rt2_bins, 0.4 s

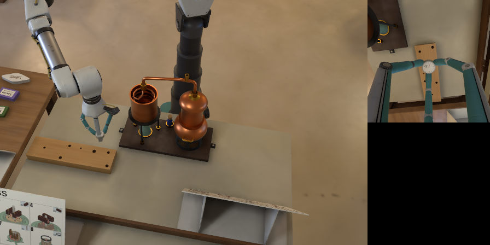R 384 -493 229, 0 0 -100, 43 -90 0, 26, tips 0 -19 199, 17 9 199, -18 10 200. Base. Camera 1236 -505 1365, -57 23 -79, 31 95 6

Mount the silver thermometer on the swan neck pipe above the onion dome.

0 121 188 173 127 128 157 239 128 128 128 127 129 128 128 128 128 128 128 128
